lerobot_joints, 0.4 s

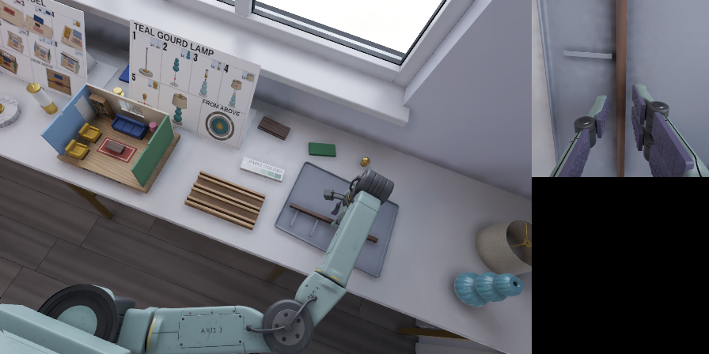R joints 76 96 -89 65 -85 94 -98, 696 -435 60, 0 0 -100, 100 -3 0, 26. Torso joints 579. Base. Camera 322 -220 911, 44 4 -90, 34 -93 12
{"j1.pos": 75.6, "j2.pos": 96.3, "j3.pos": -88.5, "j4.pos": 65.1, "j5.pos": -84.7, "j6.pos": 93.9, "j7.pos": -98.4, "grip.pos": 22, "t1.pos": 579.1, "forward.pos": 0.0, "left.pos": 0.0, "turn_left.pos": 0.0}

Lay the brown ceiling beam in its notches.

{"j1.pos": 75.7, "j2.pos": 94.5, "j3.pos": -89.6, "j4.pos": 65.3, "j5.pos": -85.7, "j6.pos": 92.1, "j7.pos": -98.8, "grip.pos": 22, "t1.pos": 579.1, "forward.pos": 0.1, "left.pos": -0.1, "turn_left.pos": 0.0}
